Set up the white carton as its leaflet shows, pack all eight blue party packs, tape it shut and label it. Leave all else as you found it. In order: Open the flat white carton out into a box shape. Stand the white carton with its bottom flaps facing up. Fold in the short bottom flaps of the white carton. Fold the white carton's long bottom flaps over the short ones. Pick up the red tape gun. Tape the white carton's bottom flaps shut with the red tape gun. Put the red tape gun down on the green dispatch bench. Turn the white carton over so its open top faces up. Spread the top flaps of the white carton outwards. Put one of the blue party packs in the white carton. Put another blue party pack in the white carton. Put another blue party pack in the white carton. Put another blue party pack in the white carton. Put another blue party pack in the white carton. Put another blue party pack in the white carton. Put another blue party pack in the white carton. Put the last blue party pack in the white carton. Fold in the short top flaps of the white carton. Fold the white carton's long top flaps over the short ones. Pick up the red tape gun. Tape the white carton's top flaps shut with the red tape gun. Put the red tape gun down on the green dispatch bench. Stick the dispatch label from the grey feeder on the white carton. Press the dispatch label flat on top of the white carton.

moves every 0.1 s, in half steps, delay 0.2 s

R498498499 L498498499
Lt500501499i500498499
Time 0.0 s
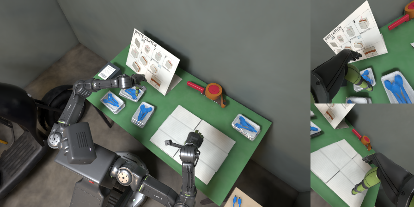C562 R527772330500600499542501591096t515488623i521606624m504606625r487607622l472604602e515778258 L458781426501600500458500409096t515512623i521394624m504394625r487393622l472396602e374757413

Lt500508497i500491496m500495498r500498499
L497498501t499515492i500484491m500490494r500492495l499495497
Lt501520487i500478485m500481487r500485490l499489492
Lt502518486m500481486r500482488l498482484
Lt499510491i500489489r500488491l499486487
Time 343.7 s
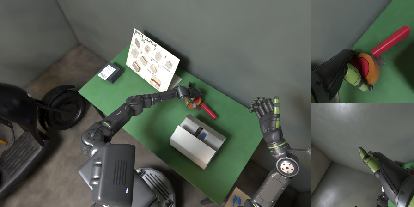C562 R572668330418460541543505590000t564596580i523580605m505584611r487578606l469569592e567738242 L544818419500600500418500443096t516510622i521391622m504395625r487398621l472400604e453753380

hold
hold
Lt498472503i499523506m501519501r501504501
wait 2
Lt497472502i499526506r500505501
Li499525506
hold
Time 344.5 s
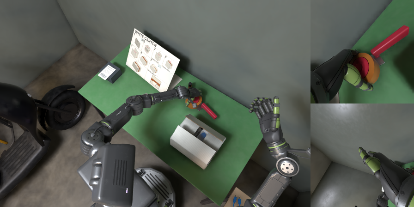C562 R572668330418460541543505590000t564596580i523580605m505584611r487578606l469569592e567738242 L544818419500600500418500443096t516512623i521388621m504393625r487398621l472400605e453753380

hold
Lt496474502i499526507m501522501r501506501
hold
L496494500
L496484500t495475502i499527507m501523501
L497468501i499529507
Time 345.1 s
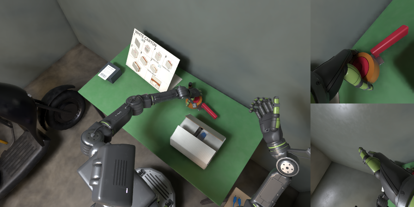C562 R572668330418460541543505590000t564596580i523580605m505584611r487578606l469569592e567738242 L544818419499600500418500443096t517511623i522387620m504392625r487397621l472400605e453753380

L498450499
L498440496499500497500
L497442498
L498462499e502480508
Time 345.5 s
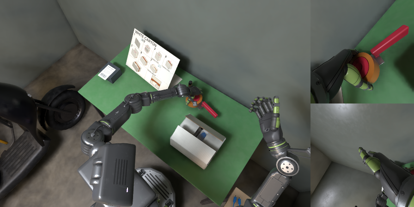C562 R573668330418461541543505590000t564596580i523580605m505584611r487578606l469569592e567738242 L544812419500600500418500443096t516511623i522387620m504392625r487397621l472400605e451751382

L498484499
hold
hold
R481492496 L496476484492500498500
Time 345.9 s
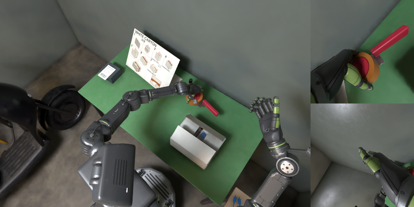C562 R572668330418461541543505590000t564596580i523580605m505584611r487578606l469569592e567738242 L544806419500600500418500443096t516511623i522387620m504392625r487397621l472400605e450748385

R470486492 L494456466483502497500i498530507r501507502
R467484490 L491434448475504495500
R470486492 L489422436469504494500
R481492496 L490410427463504492500
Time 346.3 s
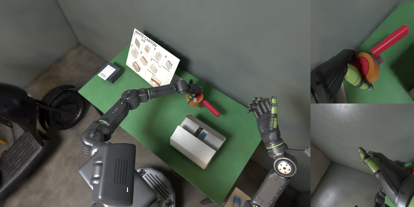C562 R569666329418461541543505590000t564596580i523580605m505584611r487578606l469569592e567738241 L543801414501600492417496444096t516511623i522388620m504392625r487397622l472400605e448747386

L490406422458506492500r501506501
L491406421457506494500e491480511
R496498500 L491406421457506494500e495480509
L491406421460504493500
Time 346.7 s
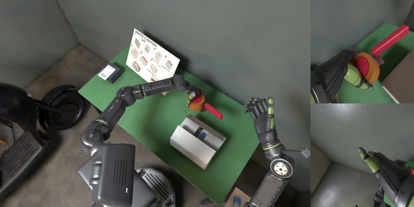C562 R567665329418461541543505590000t564596580i523580605m505584611r487578606l469569592e567738239 L541782398506594465415486449096t516511623i521388620m504392625r487397622l472400605e443744389

L489404420458504492500
L490406418458506492500
L491408421458506492500
L492408419457506494500
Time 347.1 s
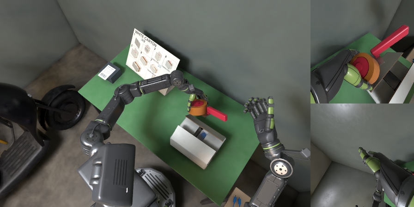C562 R566665329418461541543505590000t564596580i523580605m505584611r487578606l469569592e567738240 L540760377508577437412476459096t516511623i521388620m504392625r487397622l472400605e441741391

L492408419459506495500
L490408418460504493500e509500496
L489410420460504493500i498531507r501505501e509500496
L489410420458506492500
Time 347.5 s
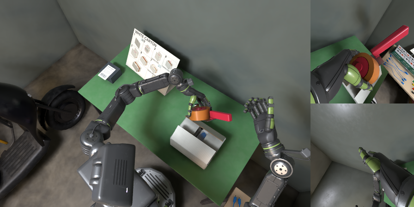C562 R567665329418461541543505590000t564596580i523580605m505584611r487578606l469569592e567738240 L539743361508558419409470470096t515511623i521388620m504392625r487397622l472400605e442741391

L492410419458506492500
L492412419460504493500
L491412421460504493500
L490416422463506492500
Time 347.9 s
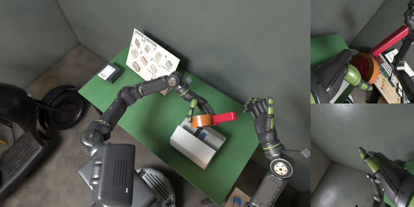C562 R566665328418461541543505590000t564596580i523580605m505584611r487578606l469569592e567738240 L537723343507531405407468482096t515511623i521387620m504392625r487397622l472400605e445742389

L490424429465504493500
L491440444473504496500
L493458464481502496500
L494478483
